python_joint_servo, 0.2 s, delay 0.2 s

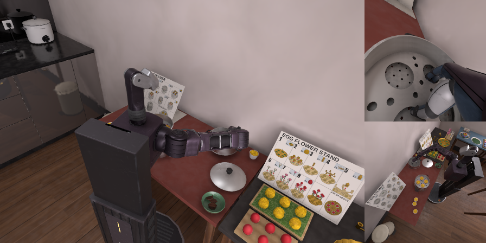R joints 77 49 -113 68 107 -20 -18, 580 -281 35, 0 0 -100, 89 46 0, 45, tips 13 9 105, 19 69 105, 6 66 104, -8 34 52, -17 33 47. Torso joints 649. Base. Camera -544 -418 1044, 74 28 -61, 39 -92 4
arm.servo_j([1.338, 0.863, -1.971, 1.194, 1.864, -0.343, -0.320])
arm.gripper.move(0.045)
arm.move_thumb(0.013, 0.009, 0.105)
arm.move_index(0.019, 0.069, 0.105)
arm.move_middle(0.006, 0.066, 0.104)
arm.move_ring(-0.008, 0.034, 0.052)
arm.move_little(-0.017, 0.033, 0.047)
torso.move(0.649)
base.move(0.000, 0.000, 0.000)

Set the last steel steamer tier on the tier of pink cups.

arm.servo_j([1.626, 0.938, -2.132, 1.579, 1.330, -0.427, 0.386])
arm.gripper.move(0.030)
arm.move_thumb(0.015, 0.038, 0.098)
arm.move_index(0.018, 0.051, 0.103)
arm.move_middle(0.004, 0.052, 0.102)
arm.move_ring(-0.008, 0.034, 0.049)
arm.move_little(-0.017, 0.033, 0.045)
torso.move(0.651)
